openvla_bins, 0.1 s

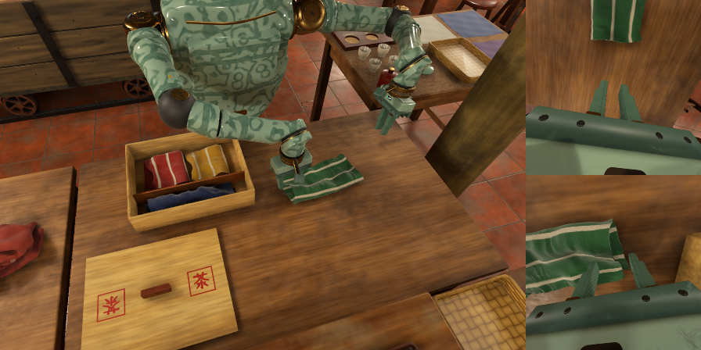R 82 22 957, 1 59 80, -92 32 -22, 50. L 372 -146 963, -13 73 67, -29 -68 68, 20. Base. Camera 813, 3 -60 -80

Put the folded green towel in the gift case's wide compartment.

128 131 131 128 128 128 115 128 128 128 128 128 128 46 128 128 128
